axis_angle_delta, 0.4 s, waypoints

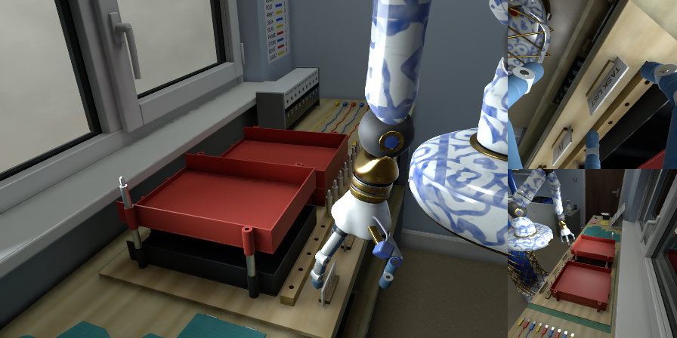R 306 201 70, 20 0 -98, 98 0 20, 113, tips 0 -65 147, 56 32 147, -56 32 147. Base. Camera 185 745 519, 41 -81 -42, -90 -42 -8

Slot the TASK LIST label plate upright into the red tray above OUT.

position: -0.3 0.0 -3.2; gripper: 11.3; thumb: 0.0 0.0 0.0; index: 0.0 0.0 0.0; middle: 0.0 0.0 0.0
